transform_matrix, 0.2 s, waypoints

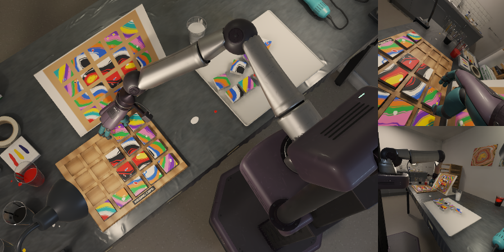R 478 435 65, 0 0 -100, -10 99 0, 55, tips 15 15 125, 22 85 126, 6 85 125, -10 42 56, -22 42 51. Base. Camera -64 463 1448, 29 -17 -94, -51 -86 0
matrix: -0.995 -0.101 0.004 0.478 -0.101 0.995 -0.005 0.435 -0.004 -0.005 -1.000 0.065; gripper: 0.055; thumb: 0.015 0.015 0.125; index: 0.022 0.085 0.126; middle: 0.006 0.085 0.125; ring: -0.010 0.042 0.056; little: -0.022 0.042 0.051
base: 0.000 0.000 0.000

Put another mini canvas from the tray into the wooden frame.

matrix: -0.994 0.106 0.002 0.481 0.106 0.994 -0.007 0.392 -0.003 -0.006 -1.000 0.072; thumb: 0.014 0.015 0.125; index: 0.021 0.085 0.126; middle: 0.004 0.085 0.125; ring: -0.011 0.043 0.056
